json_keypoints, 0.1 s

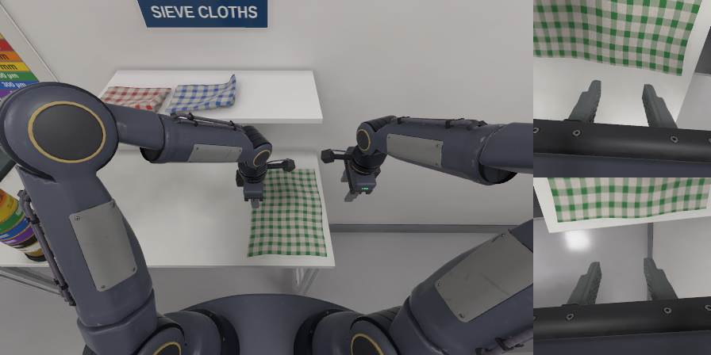R 430 -224 206, 13 0 -99, 99 0 13, 51. L 431 32 169, 11 0 -99, -99 0 -11, 50. Base. Head 0 52. Camera 48 -1 748, 61 0 -79, 0 -100 0
{"right": {"points": [414.9, -224.2, 325.1, 395.0, -224.6, 201.6, 465.4, -224.2, 210.6]}, "left": {"points": [418.4, 31.9, 288.5, 396.4, 32.1, 165.5, 465.8, 32.1, 172.9]}, "base": [0.0, 0.0, 0.000], "head": [0.001, 0.909]}

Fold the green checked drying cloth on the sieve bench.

{"right": {"points": [419.6, -201.0, 290.1, 396.2, -201.3, 167.1, 466.9, -201.0, 174.2]}, "left": {"points": [428.0, 33.9, 257.2, 401.2, 34.2, 135.2, 470.8, 34.1, 139.8]}, "base": [0.1, -0.2, 0.000]}
